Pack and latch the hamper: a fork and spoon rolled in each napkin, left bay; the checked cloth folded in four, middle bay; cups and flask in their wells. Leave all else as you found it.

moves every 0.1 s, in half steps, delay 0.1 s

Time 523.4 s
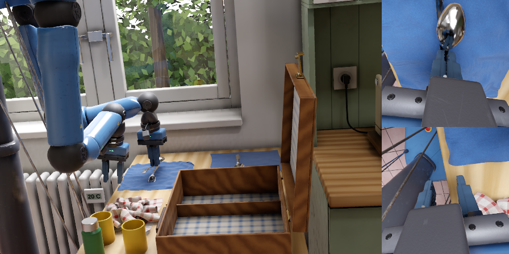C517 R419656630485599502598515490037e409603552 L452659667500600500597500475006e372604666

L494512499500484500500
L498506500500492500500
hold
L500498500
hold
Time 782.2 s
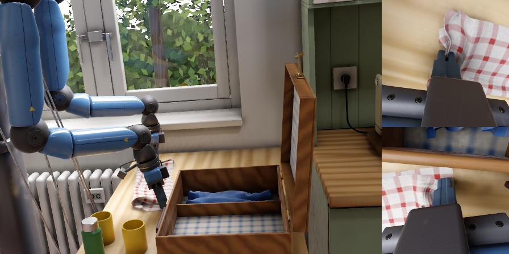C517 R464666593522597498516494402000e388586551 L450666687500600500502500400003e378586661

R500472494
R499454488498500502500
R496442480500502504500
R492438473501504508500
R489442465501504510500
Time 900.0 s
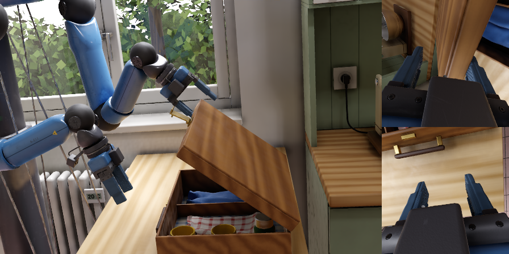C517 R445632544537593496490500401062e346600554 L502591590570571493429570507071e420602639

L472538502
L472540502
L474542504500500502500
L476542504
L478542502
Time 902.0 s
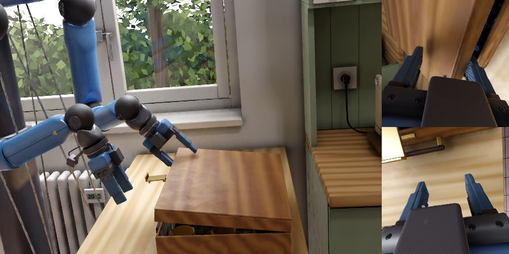C517 R445632544537593496490500401062e346600554 L485629592568573493427568508071e402603661

hold
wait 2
L500502500
L500506502500502500500
L500510502
L498510502
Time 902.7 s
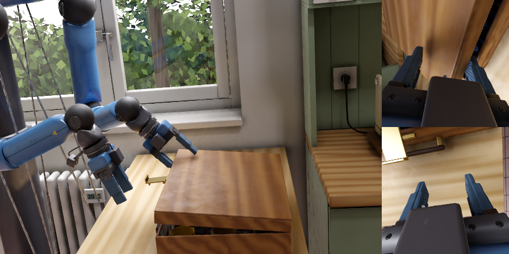C517 R445632544537593496490500401062e346600554 L485630592567574493427568508071e402603662

L498508500
L496506500
L496506500
L494506500
L494504500
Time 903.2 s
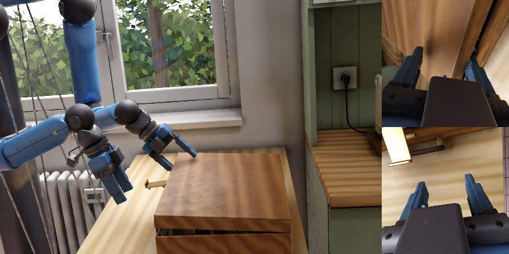C517 R445632544537593496490500401062e346600554 L484633592567574493427568508071e402603662

L496502500
L496502500
L496502500
L496502500
L498502500
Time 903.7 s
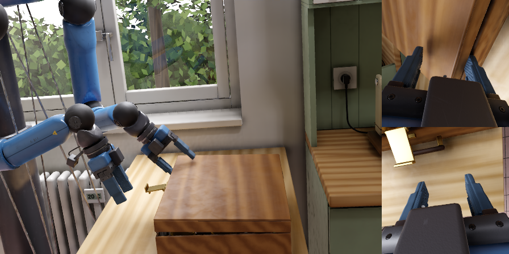C517 R445632544537593496490500401062e346600554 L483634592567574493427568508071e401603663

L498502500
L496500500
L496500500
L498500502
L498502502
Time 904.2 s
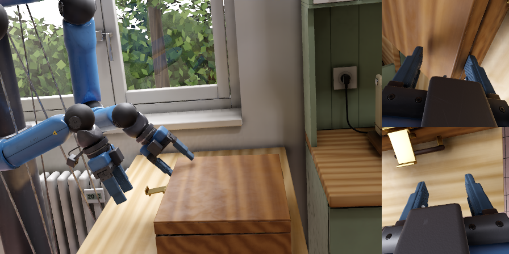C517 R445632544537593496490500401062e346600554 L482635592567574493427568508071e401603664

hold
L498500500
L498502500
hold
L498502500
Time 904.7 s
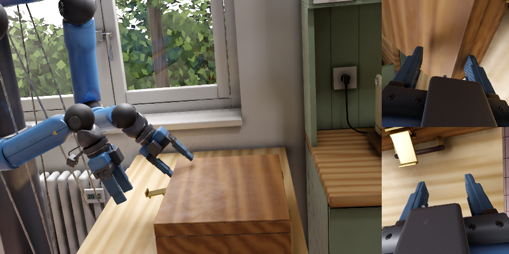C517 R445632544537593496490500401062e346600554 L482635593567573493427568508070e401603664

L496500500
hold
L498498500
hold
hold
R502498504500500500460 L492494501
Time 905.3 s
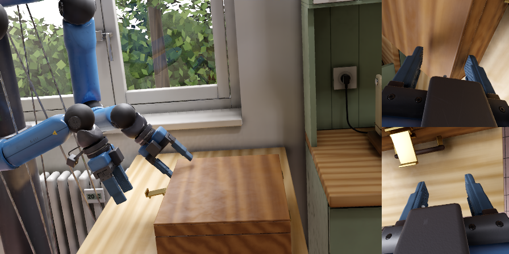C517 R445632544537593496490500401062e346600554 L481635593567573493427568508070e401603665

R505494510500500500460 L484486501
R507488515500500502460 L480472502500500502500
R509486517 L484462501500498506500
R512488519500500502460 L496460498501498514500
R512492519500500502460 L508462495502500522500
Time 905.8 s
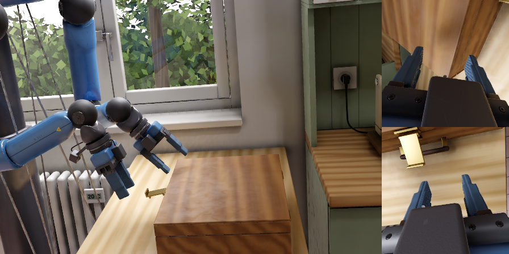C517 R446630547537593496490500401045e349601552 L477629593566575493426566508070e401603665

R514496519500500502469 L519472492502500528500
R516498523500500502500 L525484490503500532500
R516498525500500502500 L531494487503500532500
R514498523500500502500 L537502487504500530500
R514500519 L539508487504500528500
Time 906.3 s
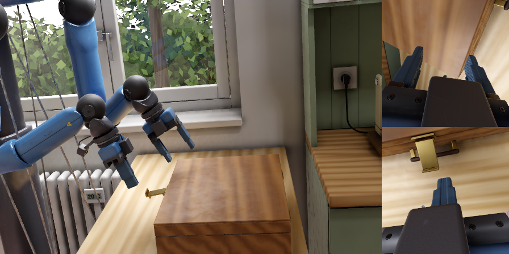C517 R450629553535594496490500401000e355602550 L482623591544589495411545509070e410604650

R515502517 L539512487502500528500
R515508515 L533518489502500524500
R517514513 L529524492502500520500
R513514507 L519524492501500514500
R506510503 L512518495501500508500
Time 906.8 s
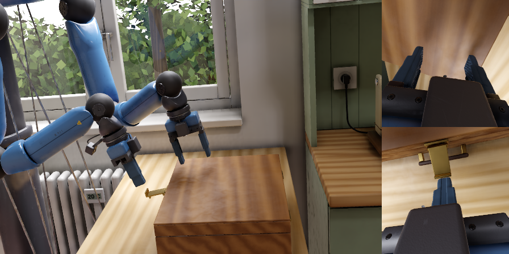C517 R454631557534594496489500401000e360603549 L492628587522598498403522510070e424601638

R502504502 L504508498500500504500
hold
hold
hold
L500502500
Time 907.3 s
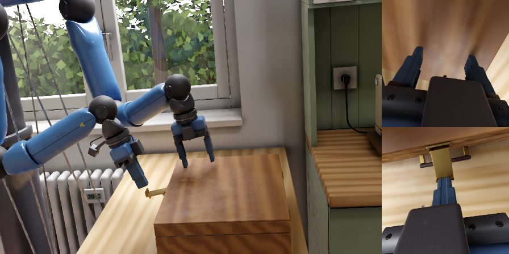C517 R455632557534594496490500401000e360603549 L494630587517598498402517510070e427600637

L500504500
L500506500
L500506500
L500506500
L500508500
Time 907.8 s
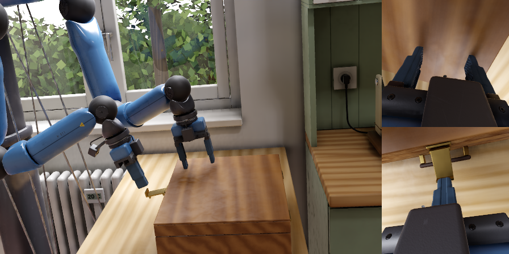C517 R455632557534594496490500401000e360603549 L494631587517598498402518510070e427600637

L500500500
hold
hold
L500500500
hold
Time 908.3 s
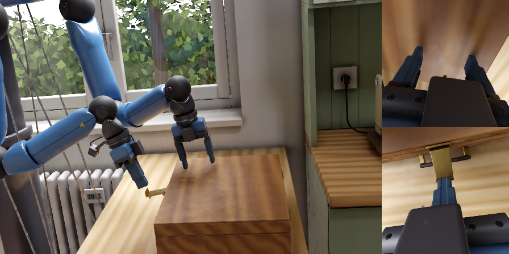C517 R455632557534594496490500401000e360603549 L494631587517598498402517510070e427600637

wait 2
L500506500
L500510500
L500512500
L500512500
L500514500
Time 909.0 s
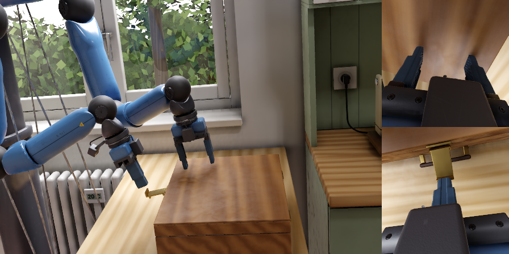C517 R455632558534594496490500401000e360603549 L494631587517598498402517510070e427600637

hold
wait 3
R502502500
R504506500 L500514500
R506510501
R508510501
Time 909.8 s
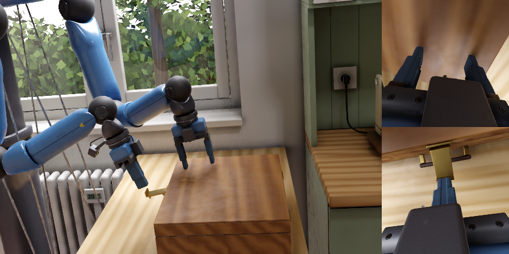C517 R455633558534594496490500401000e360603549 L494632587517599498402517510070e427600637

R506510500
R506510500
R504510500500500498500
R502510500499500492500
R500510498499500490500
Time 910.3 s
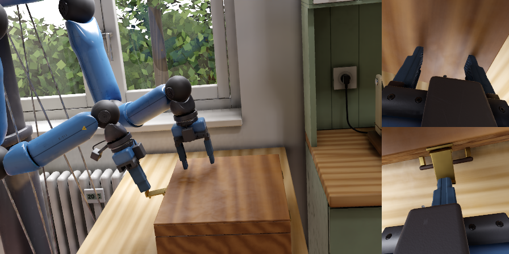C517 R457635558535594496490500401000e360603549 L494632587517599498402517510070e427600637

R500512498499500490500
R502512498499500490500
R502512498499500490500 L500516500
R502510500499500490500
R502510500499500490500
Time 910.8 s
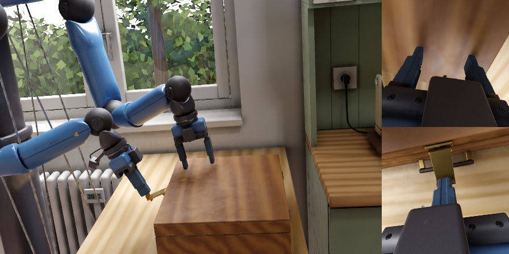C517 R456638558544590495490500401000e353602548 L494632587517599498402517510070e427600637

R504510500499500490500
R504510500499500488500
R504510500499500488500
R504510498499500488500
R506510498499500488500
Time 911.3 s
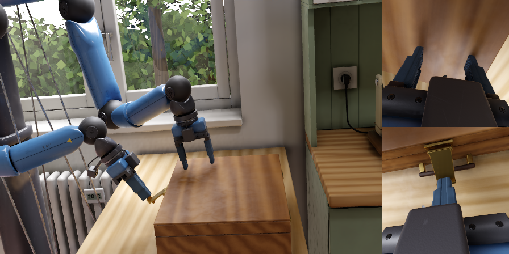C517 R457641558553584494490500401000e348600546 L494632587517599498402517510069e427600637

R504510500499500490500
R504510500499500490500
R506510498499500488500
R506510498499500488500
R506510500499500488500
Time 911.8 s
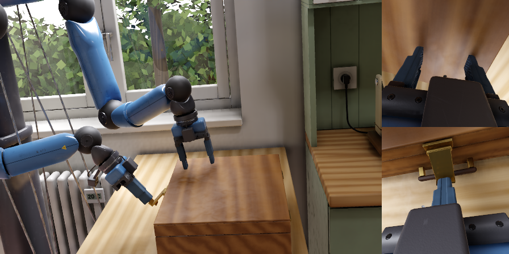C517 R458643558562578493489500401000e343599544 L494632587516599498402517510070e427600637

R508508499499500488500
R508508499499500488500
R508508497499500488500
R508510497499500488500
R508510499499500488500
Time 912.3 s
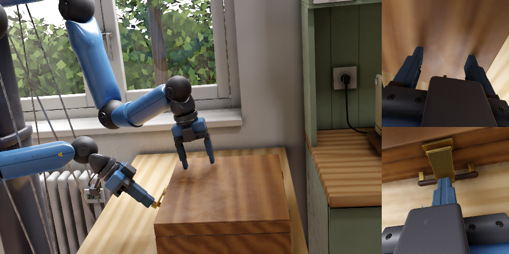C517 R459646557571570492489500401000e340597543 L494632587517599498402517510070e427600637

R510508499499500488500
R510508499499500488500
R508508499499500490500
R506504500499500492500
R504502498
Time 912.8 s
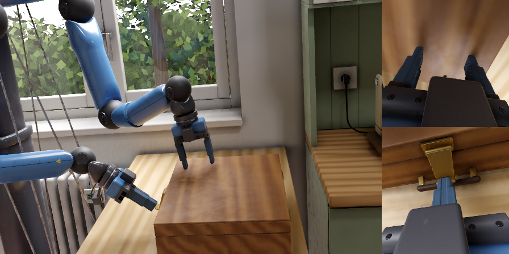C517 R461648557578562492489500401000e340597542 L494632587516599498402517510070e427600637

hold
hold
hold
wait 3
R504502500
hold
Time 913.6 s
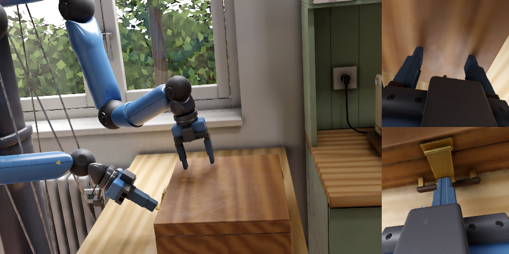C517 R461648557579560492489500401000e339597542 L494632587517599498402517510070e427600637

hold
R502500498
hold
hold
R504500500500500496500
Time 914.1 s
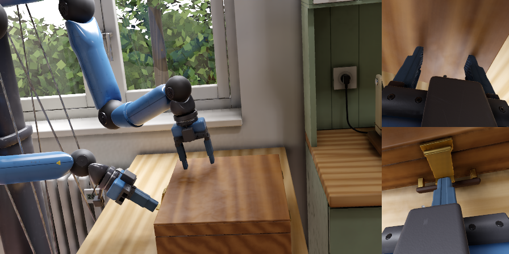C517 R462648557579560492489500401000e340597542 L494632587517599498402517510070e427600637

R506502500497500492500
R508504499497500492500
R508506499499500492500
R508504499499500492500
R506504500500500494500
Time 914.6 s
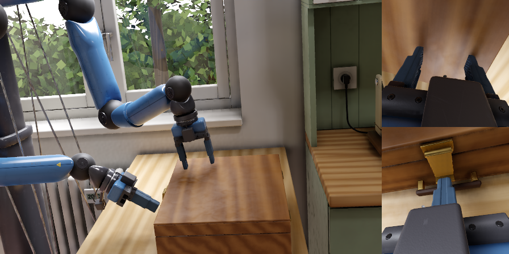C517 R463649557583555491489500401000e340597542 L494632587516599498402517510070e427600637

R508502499500500496500
R508504499500500496500
R508504499500500496500
R510504499500500496500
R512504499500500496500
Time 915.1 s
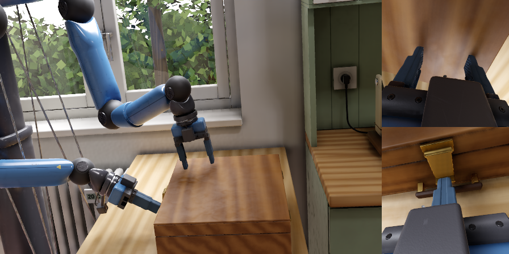C517 R464649557586551490489499401000e340597542 L494632587517599498402517510069e427600637

R514506499
R514506499500500498500
R516506499500500498500
R518506499500500498500
R518506499500500498500
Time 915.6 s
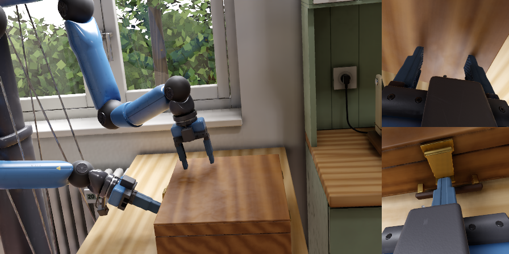C517 R464649557587548490489499401000e340597542 L494631587517598498402518510069e427600637

R520506498 L502518500
R520506496
R520506498
R520506498
R522506498
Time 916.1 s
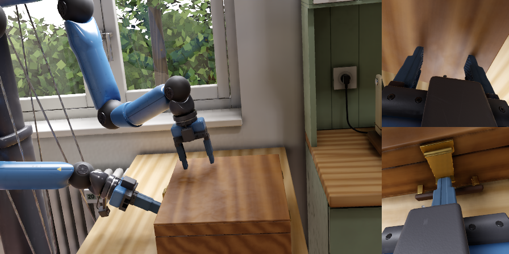C517 R465650557588547490489499401000e341597542 L494631587517598498402518510069e427600637

R524506496
hold
hold
L502520500
hold
hold
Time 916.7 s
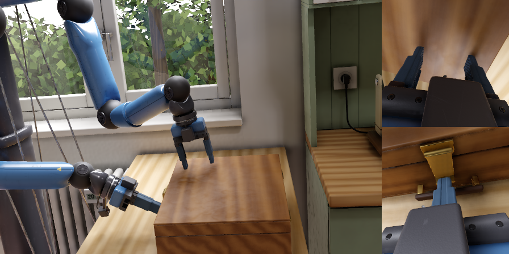C517 R465650557588547491490499401000e341597542 L494631587518598498402518510069e427600637

R520504498
R512500499
R502494498
R492490497502500502500
R481490490502500506500 L502518500
R476490482501500508500 L502516500
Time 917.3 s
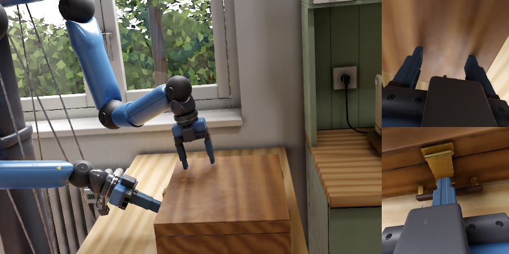C517 R464649557587548491490500401000e340597541 L494632587516599498402516510070e427600637

R480492478501500510500 L502514500
R484494477501500510500
R488494475501500508500
R488494473501502508500 L500516500
R488494473501502508500
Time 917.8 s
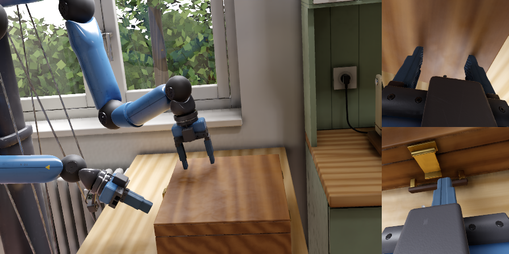C517 R459646551583555491490500401000e333594545 L494632587516599498402516510070e427600637

R490492473501500508500
R492494473501500508500
R494494472500500506500
R496498478
R499498484500500502500
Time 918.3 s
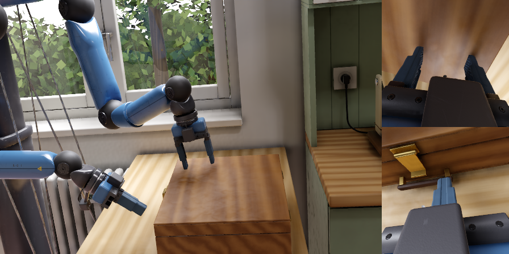C517 R455644544579560491489500401000e331593554 L494632587517599498402517510070e427600637

hold
hold
hold
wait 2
L502498500
L498496500
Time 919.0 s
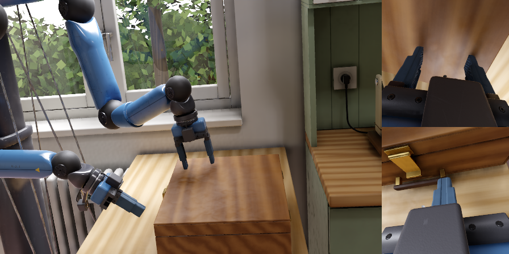C517 R455644542579561491489500401000e331593556 L494632587516599498402517510070e427600637

L488488503494500497500
L476480504490502495500
L466480505486504495500
L458488505482504498500
L458496503478504500500
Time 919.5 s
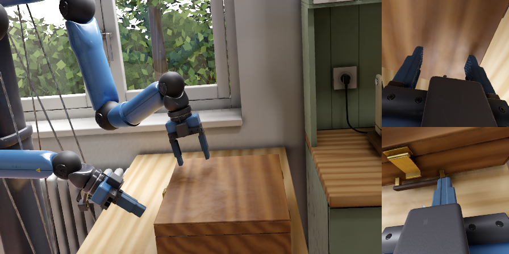C517 R455644542579561492489500401000e331593556 L489628587519598491403520511070e422602640

L458500502476504502500
L456500498474504506500
L455502496473506512500
L457504496473506516500
L461504495475504518500
